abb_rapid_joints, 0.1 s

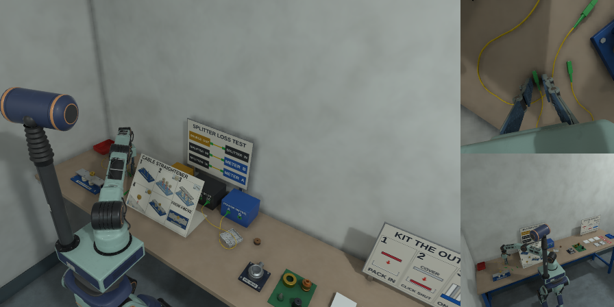R joints -40 76 11 32 -11 73 -17, 543 479 822, 0 1 -100, -89 45 1, 26. Torso joints 343. Base. Camera -498 -798 1977, 74 41 -53, 52 -85 8
MoveAbsJ [-39.9,75.9,11.1,31.8,-10.9,72.7,-17.4], vmax, fine, tool0;
g_MoveTo 25.7;
Set_torso [343.0];
Set_base [0.0,0.0,0.0];

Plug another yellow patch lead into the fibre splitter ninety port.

MoveAbsJ [-39.9,75.9,11.1,31.9,-10.9,72.6,-17.4], vmax, fine, tool0;
g_MoveTo 0.0;
Set_base [0.0,0.1,0.0];
